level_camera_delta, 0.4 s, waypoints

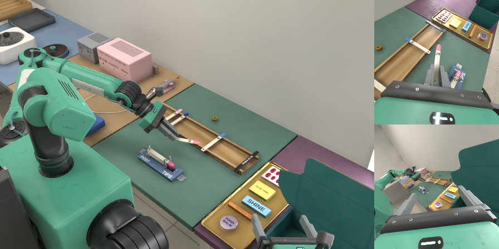R 189 789 610, -15 14 98, 97 22 12, 110. L -73 937 1096, 70 67 -25, -33 -1 -94, 13. Base. Camera 1030, -2 63 78, 100 3 0

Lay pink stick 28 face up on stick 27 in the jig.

R500500500 L439506476499547501496 B500500500
